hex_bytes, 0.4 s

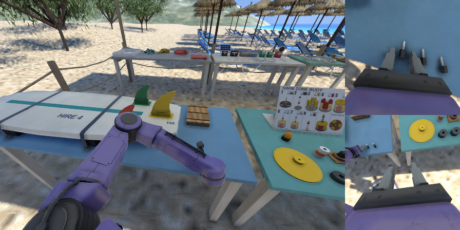R 457 291 52, 6 77 64, 100 0 -9, 45. L 130 565 368, -4 76 65, 100 0 6, 40. Base. Head 30 36. Camera 586, 0 59 81, 100 0 0

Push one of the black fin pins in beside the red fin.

8008008008008008008457FE801804800800800FF7800800800800800
